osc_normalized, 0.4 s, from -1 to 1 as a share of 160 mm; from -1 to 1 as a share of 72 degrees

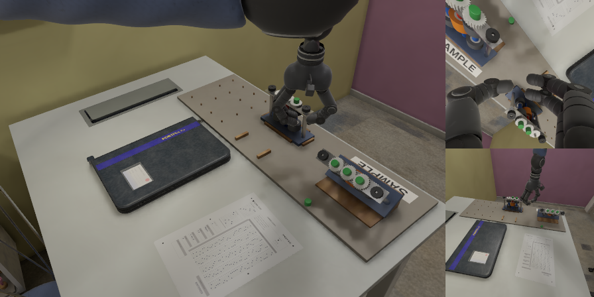R 507 -803 171, 0 3 -100, -9 100 3, 21, tips 0 -23 159, 15 21 160, -15 21 160. Base. Camera -230 -836 705, 72 25 -65, 27 -96 -7

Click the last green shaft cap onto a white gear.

[-0.560, -0.175, -0.113, 0.001, 0.001, -0.318, 0.73, 0.000, 0.000, 0.000, 0.000, 0.000, 0.000, 0.000, 0.000, 0.000, 0.000, 0.000, 0.000]
